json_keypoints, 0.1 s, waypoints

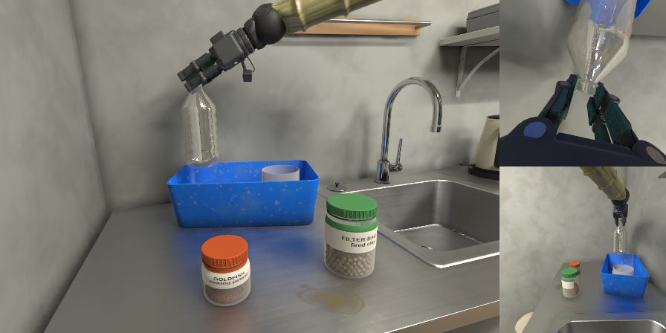R 1125 -325 1282, 78 36 -50, -42 91 0, 29. Camera 632 229 1230, 50 -83 -24, -86 -50 -4
{"arm": {"points": [1030.7, -368.6, 1341.6, 1135.1, -347.1, 1281.4, 1114.6, -302.6, 1281.6]}}

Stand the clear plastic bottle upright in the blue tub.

{"arm": {"points": [1038.2, -387.7, 1341.3, 1141.6, -364.1, 1281.0, 1123.5, -324.7, 1281.1]}}
